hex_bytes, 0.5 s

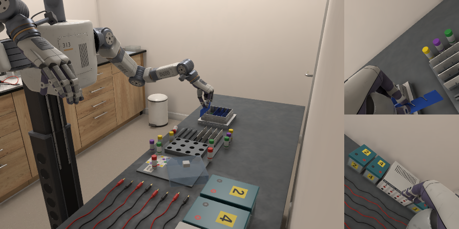R -276 209 652, 0 100 0, 89 0 -45, 96, tips 15 -12 123, 21 106 124, 4 106 125, -13 107 122, -28 104 102. L 165 506 1340, 6 100 1, -92 5 38, 0, tips 15 -39 124, 17 -51 126, 7 -43 66, -10 -40 58, -21 -40 53. Base. Camera 632, -1 38 92, 100 1 0

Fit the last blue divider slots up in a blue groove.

8008008008008008000008008008008008008008008008008008008008008008003AF7EC86E8747B074BFF18008008008008008008007F37ED8008008007FB7F47E9800800800
